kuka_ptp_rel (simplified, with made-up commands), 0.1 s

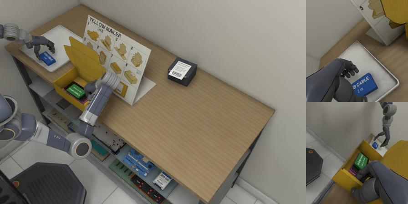R joints 24 43 -39 80 70 -105 -71, 460 -88 920, -1 5 -100, -25 97 5, 4, tips 15 33 124, 21 53 125, 4 52 125, -13 51 121, -28 88 110. L joints 88 87 -108 114 53 -45 44, 440 352 925, 2 0 -100, -100 -6 -2, 64, tips 15 -7 124, 21 -86 125, 4 -87 125, -13 -87 121, -27 -89 109. Torso joints 595. Base. Camera 95 -957 2011, 41 48 -78, 76 -65 0

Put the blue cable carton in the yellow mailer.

R: GRIP(0.0)
L: PTP_REL {A1 0.32, A2 -0.38, A3 -0.54, A4 -0.63, A5 -0.14, A6 0.73, A7 -0.68}
L: GRIP(63.6)
L: SET_thumb({thumb_x -0.3, thumb_y -1.1, thumb_z 0.0})
L: SET_middle({middle_x 0.0, middle_y 1.2, middle_z 0.3})
